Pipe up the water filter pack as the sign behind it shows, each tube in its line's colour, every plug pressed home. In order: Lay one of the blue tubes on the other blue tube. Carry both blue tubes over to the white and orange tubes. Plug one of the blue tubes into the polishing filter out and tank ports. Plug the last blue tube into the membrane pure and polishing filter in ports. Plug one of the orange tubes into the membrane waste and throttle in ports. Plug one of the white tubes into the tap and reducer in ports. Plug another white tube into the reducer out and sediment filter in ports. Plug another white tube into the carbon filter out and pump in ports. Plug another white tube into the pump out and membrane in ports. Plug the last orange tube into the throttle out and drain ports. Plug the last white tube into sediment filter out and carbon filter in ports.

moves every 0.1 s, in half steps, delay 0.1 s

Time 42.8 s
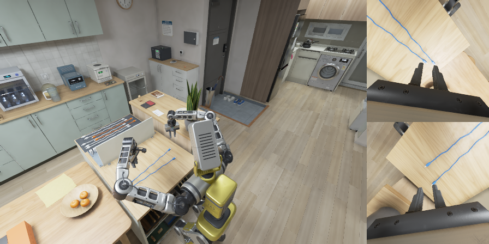C537 R474730503500600500403500475024e545674491 L412730427500600500487500401024e423684357

R478554540500532502500 L455556506500464500500
R478554538500532500500 L460554505500464500500
R481556535500534500500 L464554506500464500500
R483556529502534500500e477542509 L468554505500464502500
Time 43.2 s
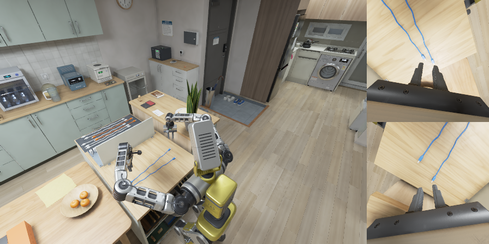C537 R470742511500600500400500500024e538681492 L403742428501600500515500401024e421689359

R486556525502532500500 L472556504500464502500e497516512
R487554521500532500500 L476554505500464500500
R488554516500532500500 L481554504502464500500
R491556510500532500500 L485556503502464500500
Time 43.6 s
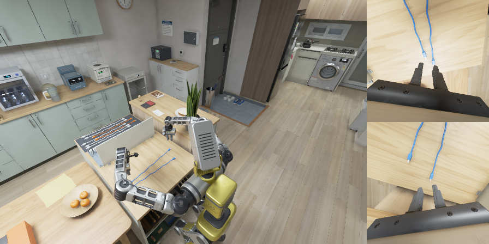C537 R467754516500600500403500525024e534689493 L397754429500600500541500409024e421694362

R494554509500532500500 L489554503500464500500
R494554507500532500500e494538507 L495554505500466500500
R497556503502532500500 L497556503500466500500
R498556501501534502500 L498554501500464500500
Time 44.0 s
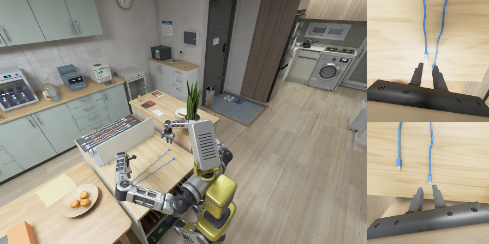C537 R465766518501600500412501547024e532697494 L395766430500600500564500423024e420699364

R498550501500530502500 L498550501500466500500
R498530501500518500500 L500532502500480500500
hold
R500500500
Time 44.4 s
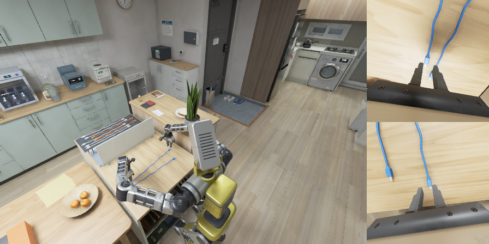C537 R465775518500600500422500562024e530700494 L394775430501600500578500437024e420702365

R502500500500500500500
R500504500500500500497 L498504500500500502497
R497524503 L497524503500498502500
R496548507 L499546506
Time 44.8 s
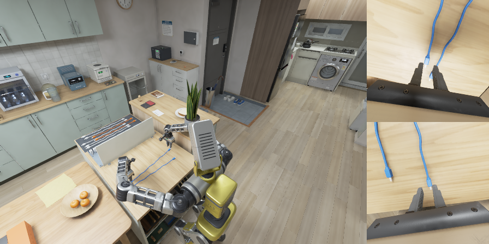C537 R465775518500600500422500562024e530702494 L394775430499600500578500437021e420703366

R499556506 L499552504
R500546502 L500546502
R500532500 L500532500
R500520500 L500520500
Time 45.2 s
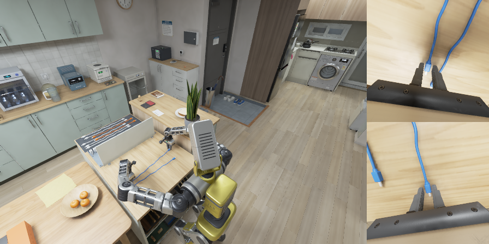C537 R465786519500600500422500562021e528708494 L394786431500600500578500438021e420708368

L500510500
hold
hold
R500506500500500500479 L500504500500500500479
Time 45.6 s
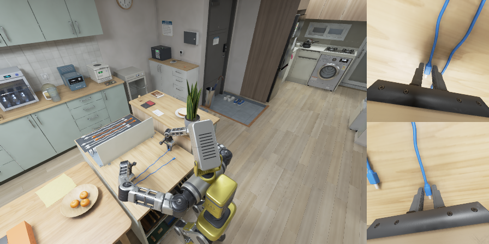C537 R465787519500600500422500562021e528708494 L394787431500600500578500438021e420708368

hold
R498506501
hold
R498502501500500500500 L498500500
R498482501 L498480500
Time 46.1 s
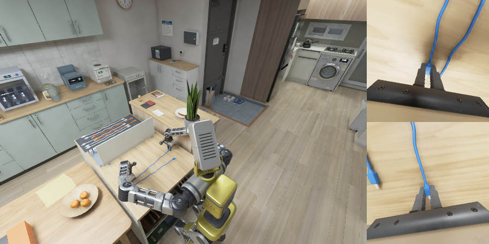C537 R465787519500600500422500562012e528709494 L394787431500600500578500438012e420708368

R500456498 L498456500
R506434485500504500500 L496434493502504500500
R510430467500508500500 L487430485500508500500
R515442446500512500500e530438505 L477444478500512500500
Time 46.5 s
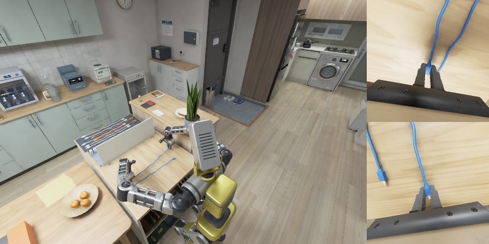C537 R465777517500600500423500564012e532700495 L393777430499600501577501436012e419703364

R519460429498516500500e534452506 L472460473500516500500e498482481
R522478419498520500500e531470508 L469476468500518500500e498488481
R519488422498518500500e522478503 L470488470500516500500e496496485
R512494451500510500500 L480496481498510500500
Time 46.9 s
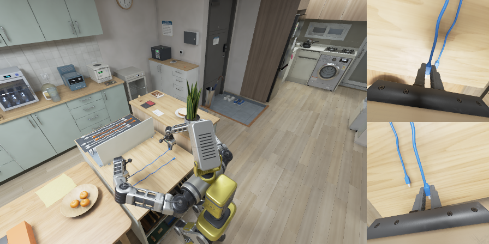C537 R469770502500600500432500573012e538691496 L387769424499600501569501427012e419700360

R504498483500504500500
hold
hold
hold
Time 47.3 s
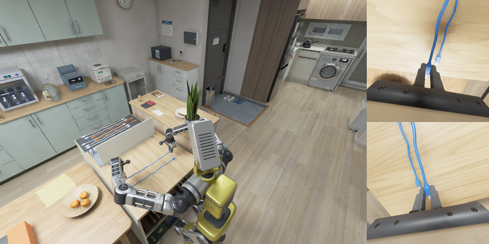C537 R470769497500600500434500575012e539691496 L385769423500600500567500425012e419700360

R519522482 L521522482
R537544466 L537546466502502500500
R535552467500500498500 L535554465502502499500
R521548480e504524509 L522550478
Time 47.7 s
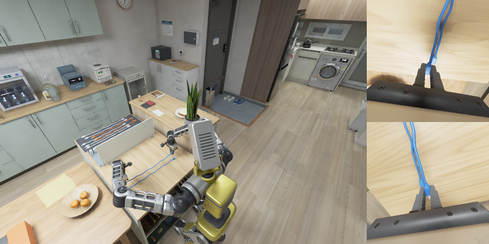C537 R475775493500600500434500575012e541692498 L390775418499600501566501425012e418702353

R511542490e502530509 L508542492
R503532497e501526506 L502532499
R500518500e499518504 L500520500
R500508502e500508502 L500510500
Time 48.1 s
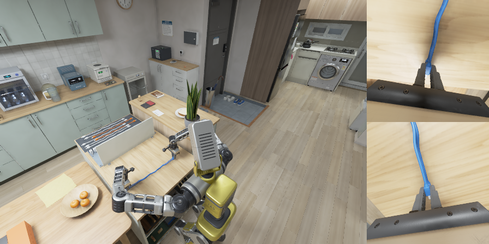C537 R477783491501600500434500575012e541697499 L392783416500600501566500425012e418705353

R500504502 L500504500
R500502500500500500510 L500504500500500500510
R500502500500500500507 L500504500500500500507
hold
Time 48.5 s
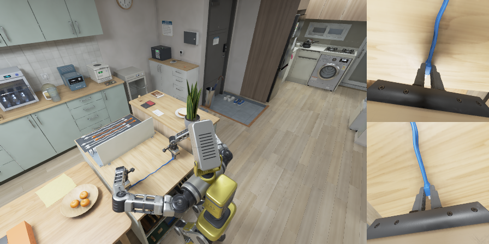C537 R477784491500600500434500575022e541697499 L392784416500600501566501425022e418705353

hold
R500504500 L500506498
R500512500 L500514500
R500522500 L500522498
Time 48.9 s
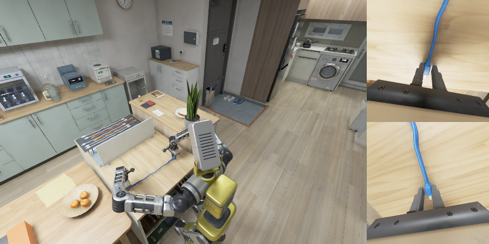C537 R477784491500600500434500575019e541698499 L392784416499600501566501425019e418705353

R500526498 L502528499
R502530499 L503530497
L506530493
hold
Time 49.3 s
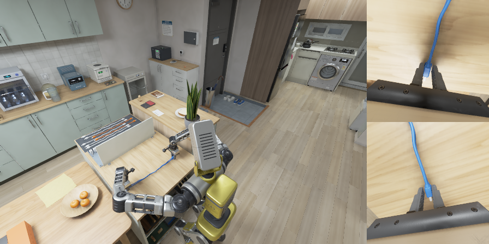C537 R477786492500600501434499575019e540699499 L392787416499600501566501425020e418707353

hold
hold
hold
R499504498500500500481 L500506500498500500480
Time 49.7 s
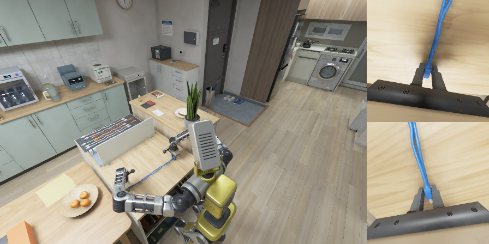C537 R477787491500600500434500575019e541699499 L392787416500600501566501425019e418707353

hold
hold
L500506502
R498502501 L500502502
R498482501 L500482502
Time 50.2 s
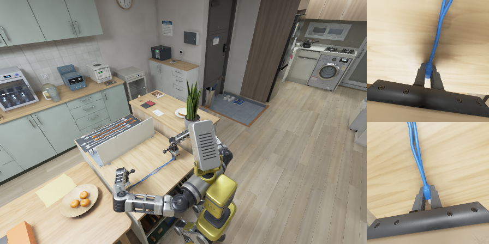C537 R477787491500600500434500575013e540699499 L392787416500600500566500425013e418707354

R498456501500502500500 L500458502502498500500
R500436502500510502500 L504436501504488499500
R504430501499520504500 L509430498504478499500
R510424502501528506500 L516424500504470499500e506462475
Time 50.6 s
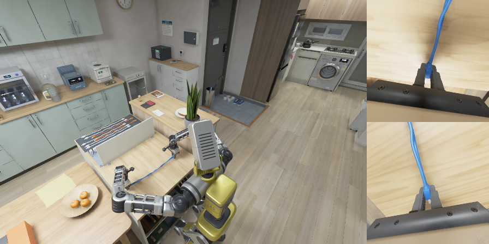C537 R477777491499600500438500578013e544694499 L393777416500600502571501429013e418702350

R518420502501532506500 L525420500506464499500e509456473
R524418502499532506500e546454497 L533418498506462499500
R529420501499532506500e548456495 L542420498506462499500
R531422499501534506500 L546420499506462499500
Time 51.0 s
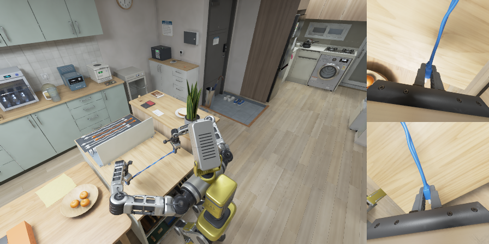C537 R481760492494600501458497591013e555684499 L399760416499600506587504450013e420693343

R533422498501534506500 L551422502506464499500
R534422496501532506500 L555422503506464499500
R532422493499532504500 L554422505506462499500
R531424491499534504500 L554424505507462498500
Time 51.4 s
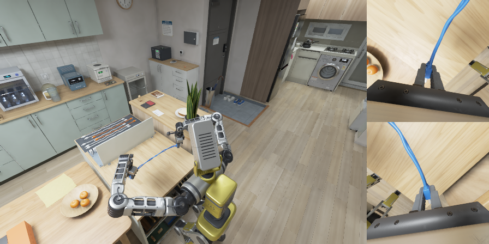C537 R488743491490599503482495598013e566677497 L410743416496599511597506476013e423686338

R527426490501534506500e540468481 L556426507507462498500
R521426489501532506500 L553426509506462499500
R515426487501532506500 L551426510506462499500e521456505
R508428485501532506500 L548428514506464499500e522454510
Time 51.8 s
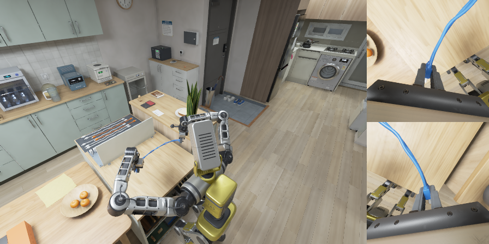C537 R494726488487599506507495600013e573671493 L422726418493599515600506505013e427678338

R502428484499532506500 L544430515506464499500e521456513
R494430484499534506500 L537430517506462499500e523458516
R488432483501534506500 L532430520506462499500e526458521
R480432479501532506500 L530432522506462499500e527460523
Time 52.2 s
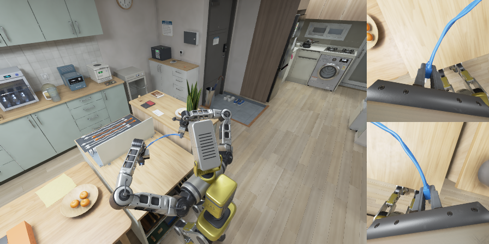C537 R493711485484598509532496595013e573664487 L431711421489598517594505532013e432668342

R473432477501532506500 L527432523508462500500e529458525
R469434474501532506500 L528434527508464500500e532458528
R468436472501532506500 L530434530506464499500
R464436469501532506500 L533436533506462499500
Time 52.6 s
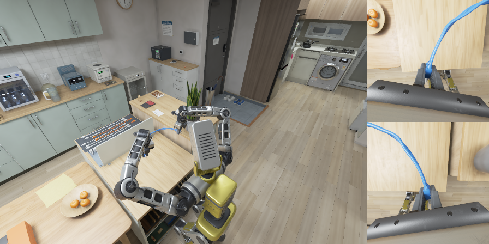C537 R488696480482597514554498584013e567655480 L437696426485597518582502557013e439659348

R465440467501530506500 L533440535506466499500
R477464478501520504500 L522464522504480499500
L508488508502492500500
hold
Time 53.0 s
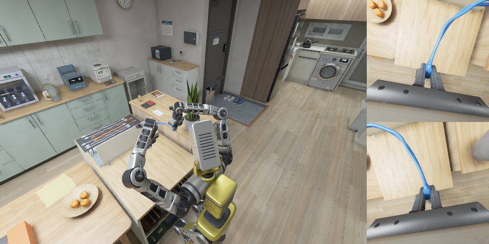C537 R482686474482597518568499573013e561651474 L443686432481597518569500573013e445654354

hold
R500500500
hold
B499500501
B497500506
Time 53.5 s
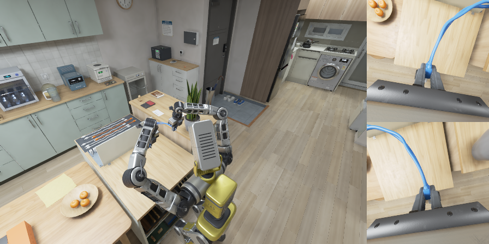C537 R482686474482597518568500573013e561651474 L443686432481597518568500573013e445654353

B494500512
B492500519
B489500526
L499500498 B486500532
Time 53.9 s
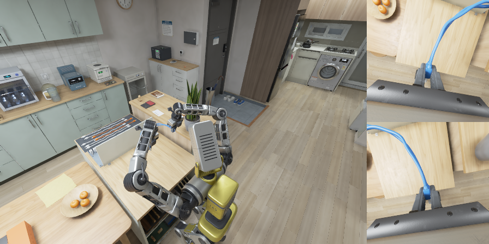C537 R479686469481597517564500577013e558651472 L443686424480597517564500577013e449654346

R500500498 B483499538
B481499543
B479499549
R498498500 B477499554
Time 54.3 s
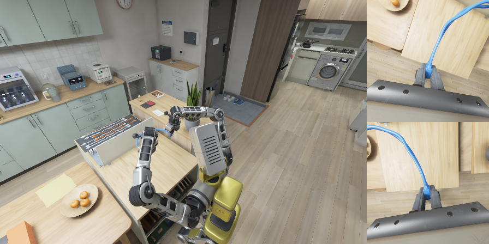C537 R475686455479597514554500584013e553651469 L444686406478597514554500584013e460655329

R499498498 B474498559
B472498564
L502498499 B471498568
B469498572
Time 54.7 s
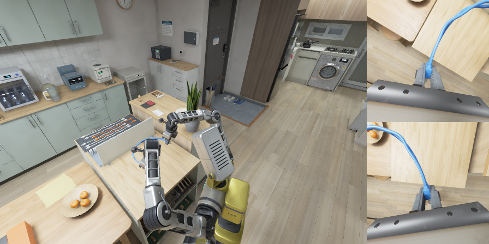C537 R471686434477597510537499593013e545651463 L451686380476597510537500593013e481655308

B468498575
B466498578
R500500500 L500500500 B465498580
B464497582
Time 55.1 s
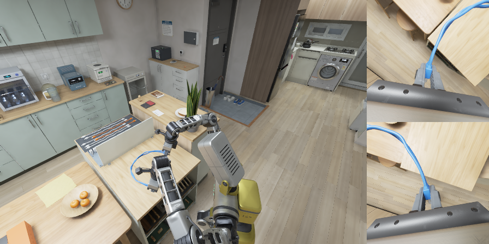C537 R473686408475597504514499599013e538651453 L465686351474597504514500599013e512655288

B464497583
B464497584
B464497585
B463497585
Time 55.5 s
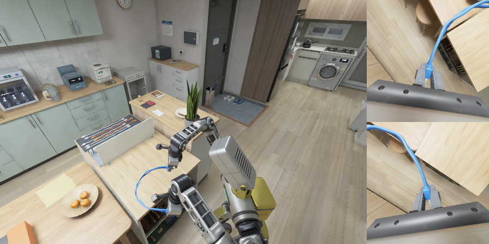C537 R481686381475597498489499599013e533651441 L489686324474597497489500599013e549655275

B464497584
B464497583
B465497581
B466498579
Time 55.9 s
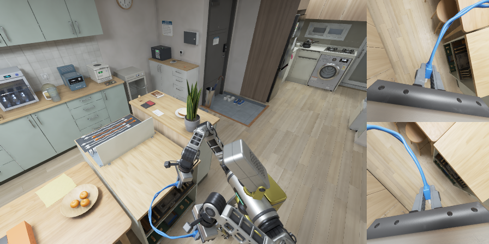C537 R496686357476597491464499593013e531651429 L517686304475597491464500593013e589655271

B467498576
B468498573
B470498570
B472498566
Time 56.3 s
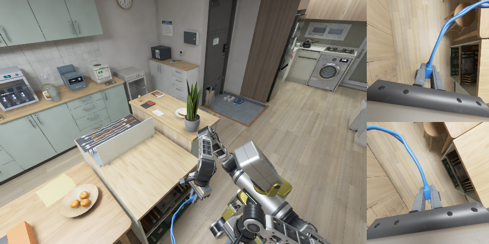C537 R514686340479597486444499583013e532651417 L547686293478597486444500583013e623655277

B474498562
B475499557
R500500502 B477499551
B480499546
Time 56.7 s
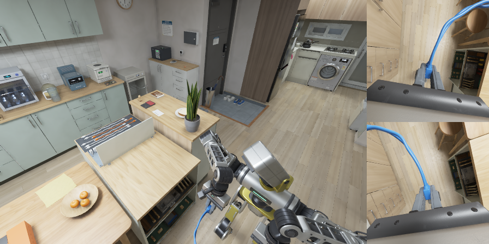C537 R530686330481597483430499572013e534651409 L571686289481597482431500572013e649655287

L498500501 B483499541
B485500535
B488500528
B491500522
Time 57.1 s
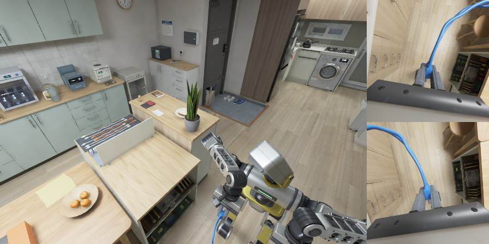C537 R541686325483597481423499564013e537651404 L586686288483597480423500564013e664655295

R498500501 B493500516
L496500499 B496500509
hold
hold
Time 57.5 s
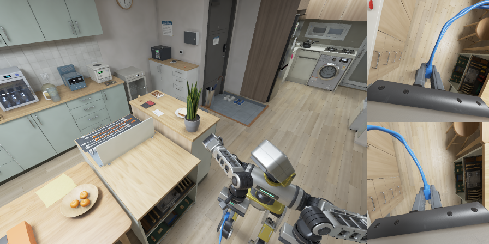C537 R544686324484597480421499561013e537651402 L590686289484597480421500562013e667654297

L500500500
hold
hold
hold
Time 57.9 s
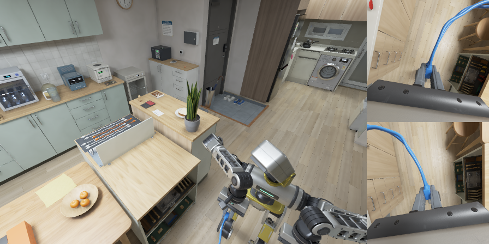C537 R544686323484597480421500561013e537651402 L590686289484597480421500562013e667654297

hold
B498500501
B494500502
B488500504
B482500506
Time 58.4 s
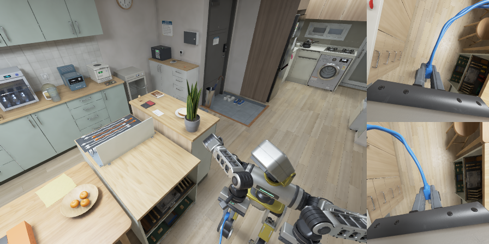C537 R545686325484597480421500561013e539651404 L592686290484597480421500561013e670654300

B476500508
B471500510
B466500511
B461499513
